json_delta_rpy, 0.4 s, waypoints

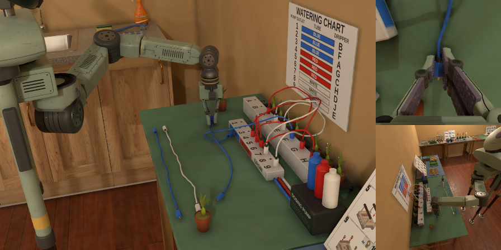R 778 117 23, 1 3 -100, -92 39 0, 11. Base. Camera 133 -1215 720, 34 83 -44, 91 -41 -6

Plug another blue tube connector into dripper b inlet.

{"arm": {"position": {"x": 0.0, "y": 0.1, "z": 0.2}, "rotation": {"roll": -0.1, "pitch": 0.0, "yaw": 0.0}, "grip": 0.20}}
